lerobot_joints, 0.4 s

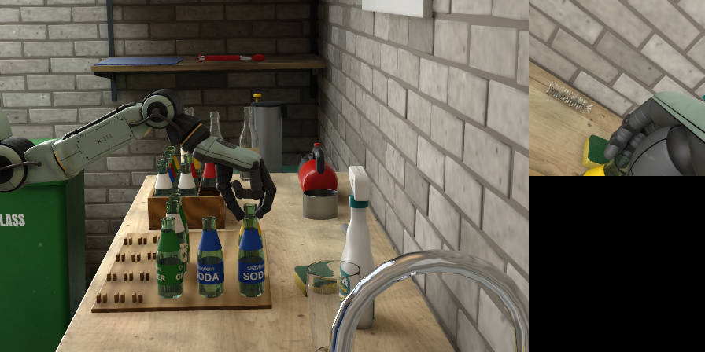R joints 83 26 91 1 -69 -2, 194 -687 1048, 3 -18 -98, 16 -97 18, 21, tips 20 36 149, 30 76 150, 8 77 150, -14 49 80. Torso joints 770. Base. Camera -1303 -1178 1466, 93 29 -22, 29 -96 -1
{"j1.pos": 82.6, "j2.pos": 25.8, "j3.pos": 90.5, "j4.pos": 1.5, "j5.pos": -68.9, "j6.pos": -2.1, "grip.pos": 18, "thumb_x.pos": 19.8, "thumb_y.pos": 36.1, "thumb_z.pos": 149.1, "index_x.pos": 30.4, "index_y.pos": 75.7, "index_z.pos": 149.9, "middle_x.pos": 8.4, "middle_y.pos": 76.8, "middle_z.pos": 150.1, "ring_x.pos": -13.7, "ring_y.pos": 48.6, "ring_z.pos": 79.6, "t1.pos": 769.6, "forward.pos": 0.0, "left.pos": 0.0, "turn_left.pos": 0.0}

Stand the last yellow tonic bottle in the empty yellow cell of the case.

{"j1.pos": 82.6, "j2.pos": 25.8, "j3.pos": 90.5, "j4.pos": 1.5, "j5.pos": -68.8, "j6.pos": -2.0, "grip.pos": 4, "thumb_x.pos": 20.1, "thumb_y.pos": 46.4, "thumb_z.pos": 146.4, "index_x.pos": 30.1, "index_y.pos": 70.8, "index_z.pos": 148.8, "middle_x.pos": 8.1, "middle_y.pos": 71.2, "middle_z.pos": 147.9, "ring_x.pos": -13.7, "ring_y.pos": 48.6, "ring_z.pos": 78.2, "t1.pos": 769.6, "forward.pos": 0.0, "left.pos": 0.0, "turn_left.pos": 0.0}
